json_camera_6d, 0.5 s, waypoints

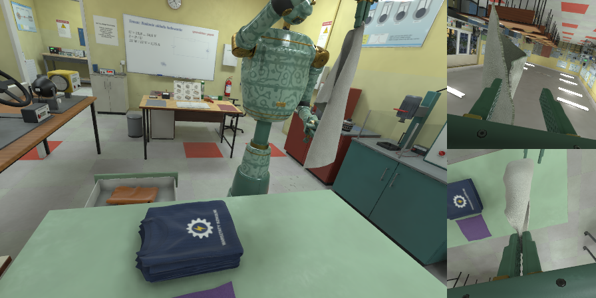R 462 -424 675, -8 96 26, 96 0 29, 5. L 469 -51 950, -13 48 -87, 98 17 -6, 55. Base. Camera 1459, 13 -90 -41
{"right": {"position": [0.462, -0.424, 0.675], "rotation": [-0.277, -0.271, 0.922, 0.958, -0.002, 0.287], "gripper": 0.005}, "left": {"position": [0.469, -0.051, 0.950], "rotation": [-0.117, 0.862, 0.494, 0.984, 0.168, -0.059], "gripper": 0.055}, "base": [0.000, 0.000, 0.000]}

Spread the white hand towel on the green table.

{"right": {"position": [0.462, -0.425, 0.675], "rotation": [-0.276, -0.271, 0.922, 0.958, -0.002, 0.287], "gripper": 0.007}, "left": {"position": [0.469, -0.051, 0.950], "rotation": [-0.117, 0.862, 0.494, 0.984, 0.168, -0.059], "gripper": 0.055}, "base": [0.000, 0.000, 0.000]}
